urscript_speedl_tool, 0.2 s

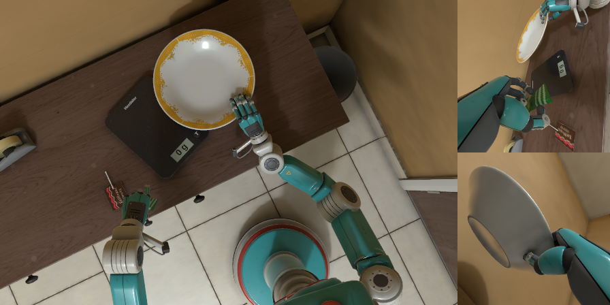R 11 937 188, -44 16 88, -21 -98 7, 0, tips 10 28 80, 14 35 82, 2 37 83, -8 41 80, -18 43 72. L -178 885 -38, -9 99 9, -16 8 -98, 13, tips 11 -17 72, 10 -49 73, 4 -30 41, -6 -28 37, -14 -28 33. Camera 1045, 0 100 8, 100 0 0

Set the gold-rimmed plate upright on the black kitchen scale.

speedl(in_tool([0.216, 0.030, 0.001, -0.02, 0.45, -0.02]), a=5) # right
rq_move(255) # right
set_thumb([0.000, 0.000, 0.000]) # right
set_index([0.000, 0.000, 0.000]) # right
set_middle([0.000, 0.000, 0.000]) # right
set_ring([0.000, 0.000, 0.000]) # right
set_little([0.000, 0.000, 0.000]) # right
speedl(in_tool([0.000, 0.000, 0.000, 0.00, 0.00, 0.00]), a=5) # left
rq_move(255) # left
set_thumb([0.000, 0.000, 0.000]) # left
set_index([0.000, 0.000, 0.000]) # left
set_middle([0.000, 0.000, 0.000]) # left
set_ring([0.000, 0.000, 0.000]) # left
set_little([0.000, 0.000, 0.000]) # left
